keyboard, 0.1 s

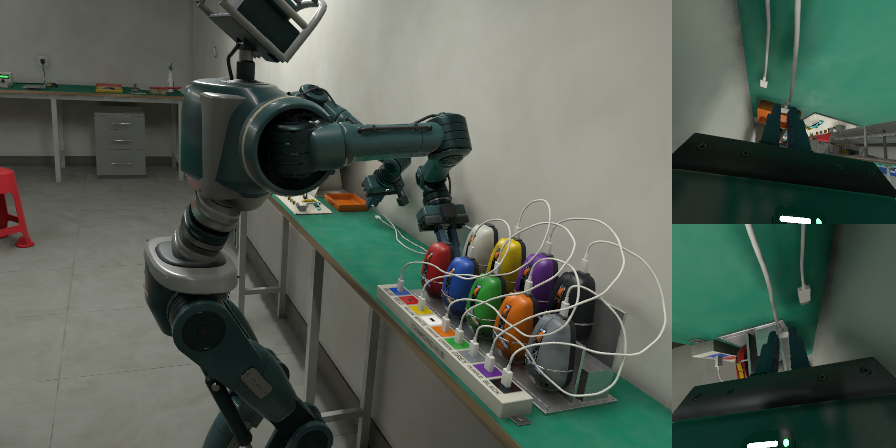R 302 447 1315, 23 74 -63, 95 -3 31, 15. L 141 446 1754, -23 74 63, -92 6 -40, 11. Base. Camera 1307, 2 28 96, 100 -7 0

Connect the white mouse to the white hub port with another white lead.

R> a4 r12 s4 i3 e1 l1 x15 L> d1 r14 s10 k1 q2 l3 x11
